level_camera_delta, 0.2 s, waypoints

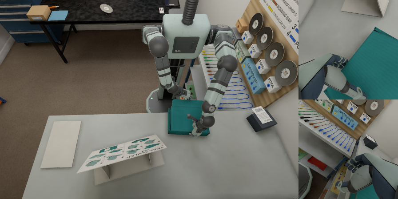R 240 914 562, 2 97 25, 99 1 -10, 44, tips 13 11 104, 18 68 106, 3 68 105, -11 68 102. L 272 925 342, 0 76 64, 12 -64 76, 81, tips 13 11 103, 18 -89 104, 3 -90 105, -11 -90 102. Base. Camera 1874, 0 86 50, 100 0 0

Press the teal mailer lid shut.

R500500483493500501499t501501500i500500500m500499500r500500500 L500500500500500500500t500499500i500501500m500501500r500500500 B500500500
